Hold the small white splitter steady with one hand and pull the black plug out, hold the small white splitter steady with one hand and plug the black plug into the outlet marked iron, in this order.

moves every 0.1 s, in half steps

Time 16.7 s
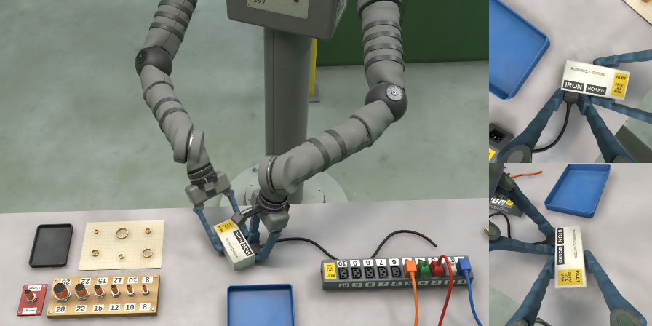C549 R480820461537576447414505449056e427775574 L494821455480597489452500588028e572758515

L487496498498500503500
L487496494499510502500
hold
hold
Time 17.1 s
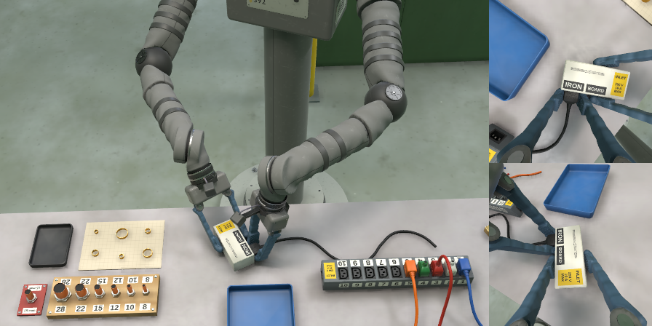C549 R480820461536576446414505450056e427775574 L494821455480597489454500589028e572758515

L488498500
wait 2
R512500503501494498500 L491498499499500502500
R506500502501496498500 L496498499500500500500
R498500499500500500500 L500500500
R492500497499504502500 L504502501501500498500
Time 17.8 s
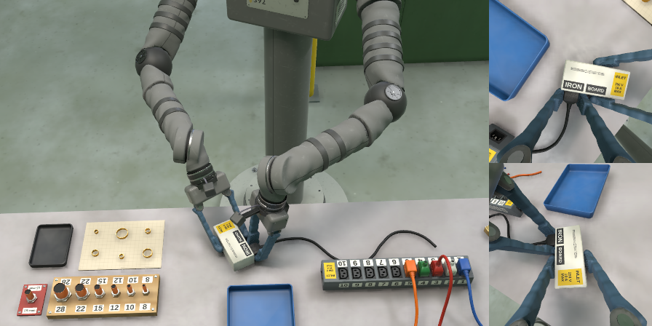C549 R480820460536576446414506450056e427775574 L494821455480597489454500589028e571758515

R491500496499506502500 L506502502
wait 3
R496500499500502500500 L504500501
R500500500500500500512 L500500500500500500510
L500500500500500500507
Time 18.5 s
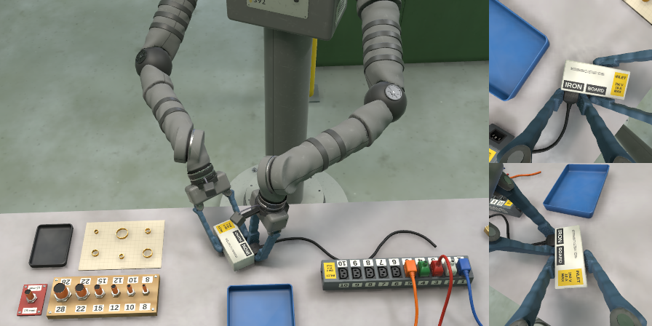C549 R480820460536576446413505450055e427775574 L494821455480597490454500589028e571758515

hold
hold
hold
L500500500
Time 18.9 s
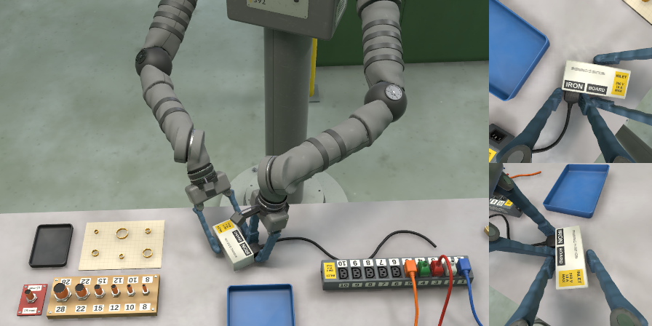C549 R480820460536576446413505450068e427775574 L494821455480597490455500589036e572758515

R500498500
R499492502 L502492501
R496482507 L503482502
R492464512 L508466503
R485446519500500500509 L513450506500500500514
